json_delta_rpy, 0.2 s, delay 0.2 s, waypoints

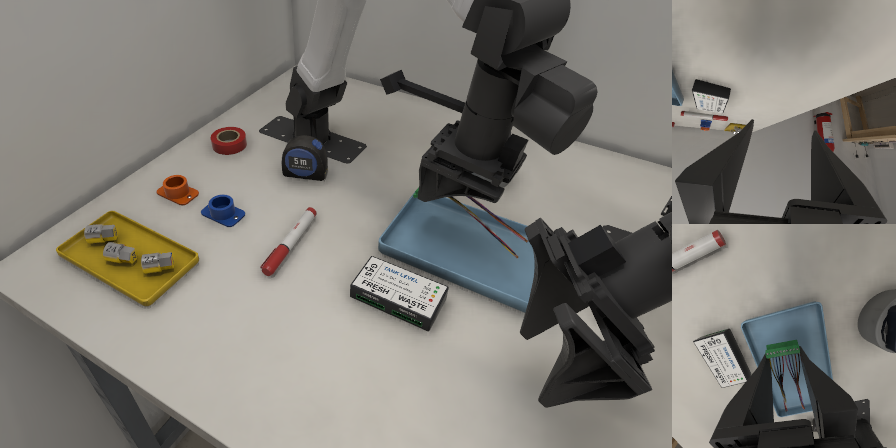R 190 -20 93, -4 -9 -100, -100 5 3, 38. L 392 178 105, 39 -59 -71, 89 43 14, 75. Camera 706 150 511, -63 -39 -68, -52 85 0

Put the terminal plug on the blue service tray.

{"right": {"position": {"x": -1.5, "y": 2.4, "z": -19.7}, "rotation": {"roll": 0.0, "pitch": 0.0, "yaw": 0.5}, "grip": 0.37}, "left": {"position": {"x": 0.0, "y": 0.1, "z": 0.0}, "rotation": {"roll": 0.1, "pitch": 0.4, "yaw": -0.7}}}
